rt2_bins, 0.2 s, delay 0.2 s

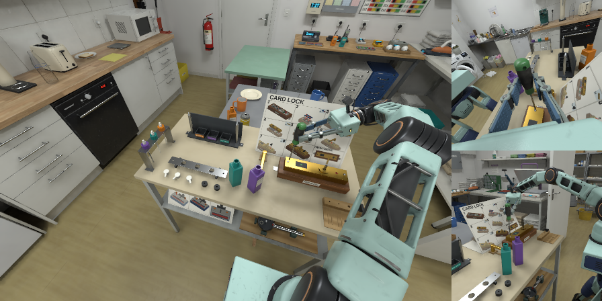R 569 22 234, -36 87 -33, 92 39 0, 33. Base. Camera -4 159 681, 65 20 -73, 30 -95 0

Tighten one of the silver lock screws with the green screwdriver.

0 127 129 125 128 128 128 255 128 128 128
